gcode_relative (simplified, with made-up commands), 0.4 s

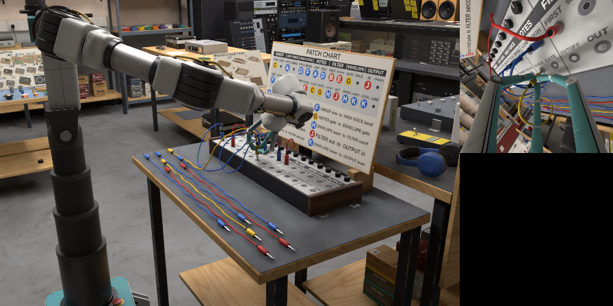R 603 -134 105, -3 61 -79, -86 -43 -30, 10, tips 0 -12 199, 6 4 198, -12 10 200. Base. Camera -19 -1448 607, 34 88 -34, 93 -37 -2

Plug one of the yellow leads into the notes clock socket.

G91 G1 X0.0 Y0.0 Z0.0 A0.0 B0.0 C0.0 S30.4
M100 (thumb) 0.0 -8.7 0.2
M100 (index) 11.8 5.7 1.3
M100 (middle) -5.8 1.5 0.0
